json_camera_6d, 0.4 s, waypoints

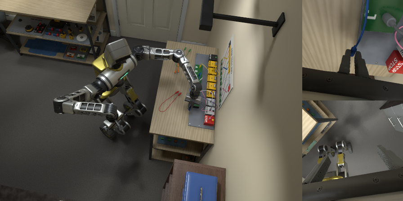R -218 156 1399, -3 49 87, -64 66 -39, 110. L 297 57 1771, -12 73 68, 95 29 -14, 11. Base. Camera 1634, 3 -49 -87
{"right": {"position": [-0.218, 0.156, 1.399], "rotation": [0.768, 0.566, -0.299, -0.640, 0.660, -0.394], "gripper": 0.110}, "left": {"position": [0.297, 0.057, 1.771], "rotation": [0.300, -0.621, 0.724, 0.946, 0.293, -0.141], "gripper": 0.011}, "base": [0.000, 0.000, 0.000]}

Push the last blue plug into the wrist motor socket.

{"right": {"position": [-0.217, 0.156, 1.399], "rotation": [0.768, 0.566, -0.298, -0.640, 0.660, -0.394], "gripper": 0.110}, "left": {"position": [0.352, -0.025, 1.748], "rotation": [0.482, -0.806, 0.344, 0.876, 0.427, -0.225], "gripper": 0.000}, "base": [0.000, 0.000, 0.000]}
